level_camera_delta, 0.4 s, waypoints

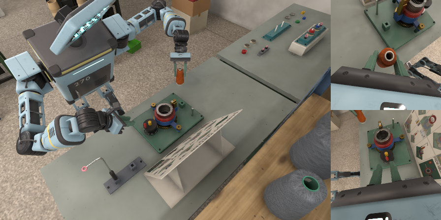R -186 706 501, 53 71 47, 65 0 -76, 23. L 50 780 874, -4 78 -62, -100 0 6, 42. Base. Camera 1750, -3 78 62, 100 4 0

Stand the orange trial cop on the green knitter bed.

R500500500 L540442354501476499499 B500500500
